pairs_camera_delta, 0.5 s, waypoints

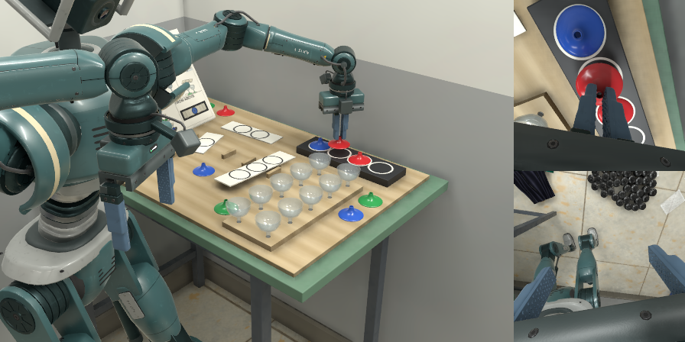R -150 61 837, 2 88 48, -36 45 -82, 110. L 224 -99 1686, 2 88 47, 98 -11 17, 9. Base. Camera 807, -1 -88 -48

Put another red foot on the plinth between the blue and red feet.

R: position x=+0 y=+0 z=+0 | L: position x=+2 y=+21 z=+11 rotation rx=+0.0 ry=+0.1 rz=+0.0 grip=-3 | base forward=+0 left=+0 turn_left=+0.0
